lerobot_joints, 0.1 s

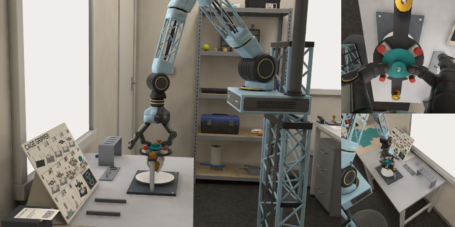R joints -23 38 -1 127 2 15 25, 526 198 168, 1 1 -100, 100 -7 1, 42, tips 0 -34 157, 30 107 170, 0 31 159, -30 114 166. Torso joints 651. Base. Camera 515 1873 574, -3 -99 -15, -100 2 3
{"j1.pos": -23.4, "j2.pos": 38.0, "j3.pos": -0.6, "j4.pos": 126.7, "j5.pos": 2.0, "j6.pos": 14.9, "j7.pos": 25.0, "grip.pos": 27, "thumb_x.pos": 0.0, "thumb_y.pos": -33.9, "thumb_z.pos": 156.6, "index_x.pos": 30.3, "index_y.pos": 106.8, "index_z.pos": 170.3, "middle_x.pos": 0.0, "middle_y.pos": 31.0, "middle_z.pos": 158.8, "ring_x.pos": -30.3, "ring_y.pos": 113.7, "ring_z.pos": 166.2, "t1.pos": 650.9, "forward.pos": 0.0, "left.pos": 0.0, "turn_left.pos": 0.0}

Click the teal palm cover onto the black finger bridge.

{"j1.pos": -23.3, "j2.pos": 38.0, "j3.pos": -0.6, "j4.pos": 126.7, "j5.pos": 2.0, "j6.pos": 14.9, "j7.pos": 25.0, "grip.pos": 34, "thumb_x.pos": 0.0, "thumb_y.pos": -39.2, "thumb_z.pos": 158.5, "index_x.pos": 30.3, "index_y.pos": 121.8, "index_z.pos": 159.3, "middle_x.pos": 0.0, "middle_y.pos": 35.1, "middle_z.pos": 160.0, "ring_x.pos": -30.3, "ring_y.pos": 121.7, "ring_z.pos": 159.2, "t1.pos": 650.7, "forward.pos": 0.0, "left.pos": 0.0, "turn_left.pos": 0.0}
